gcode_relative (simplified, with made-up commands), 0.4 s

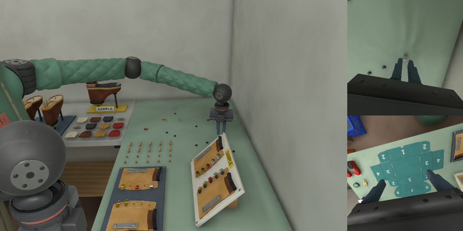R 548 -540 323, 0 0 -100, 0 100 0, 110. L 928 379 41, 0 0 -100, 96 -27 0, 15. Base. Camera 734 -809 707, -3 90 -43, 100 1 -4

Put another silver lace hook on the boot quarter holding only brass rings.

T2 G91 G1 X0.4 Y0.2 Z-5.9
